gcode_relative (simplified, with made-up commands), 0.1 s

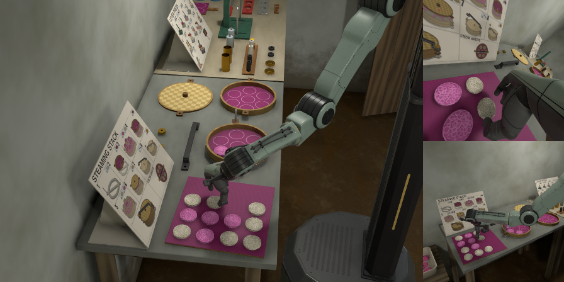R 505 420 42, 0 0 -100, 62 -79 0, 40, tips 20 15 141, 20 97 143, 8 53 89, -13 48 79. Base. Camera 176 1644 1214, 22 -77 -60, -96 -27 0

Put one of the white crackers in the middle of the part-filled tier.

G91 G1 X1.4 Y0.7 Z-0.2 A0.0 B0.0 C0.0 S40.6
